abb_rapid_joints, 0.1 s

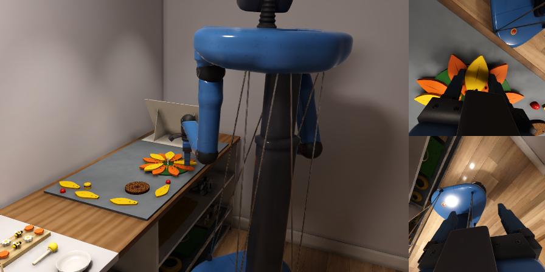R joints 0 -32 128 0 -96 0, 240 -215 768, 0 0 -100, 0 -100 0, 94. L joints -6 -5 112 0 -107 -108, 400 183 793, 0 0 -100, -92 40 0, 56. Torso joints 657. Base. Camera -1228 828 1527, 86 -39 -32, -40 -91 4
T_ROB_R: MoveAbsJ [-0.3,-31.9,128.2,0.0,-96.2,0.2], vmax, fine, tool0;
T_ROB_R: g_MoveTo 94.0;
T_ROB_L: MoveAbsJ [-5.9,-4.7,112.2,-0.1,-107.3,-107.7], vmax, fine, tool0;
T_ROB_L: g_MoveTo 56.3;
Set_torso [657.4];
Set_base [0.0,0.0,0.0];

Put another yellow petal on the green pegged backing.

T_ROB_L: MoveAbsJ [-5.9,-4.7,112.3,-0.1,-107.5,-107.9], vmax, fine, tool0;
T_ROB_L: g_MoveTo 66.1;
